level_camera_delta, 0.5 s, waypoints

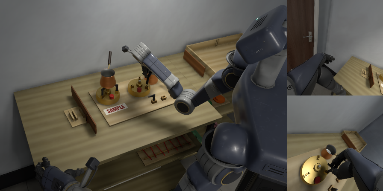R 91 918 1186, 0 100 2, 51 -2 86, 0, tips 15 39 124, 24 53 125, 6 54 125, -10 42 56, -22 41 51. L -188 783 525, -4 62 78, 97 20 -11, 96, tips 15 12 123, 21 -106 124, 4 -106 125, -13 -107 122, -28 -104 102. Base. Camera 1052, 5 67 74, 100 -8 0

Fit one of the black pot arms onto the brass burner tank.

R500512499500500500500t502514495i498493497m500494497r500499500l501500500 L500500500 B500500500
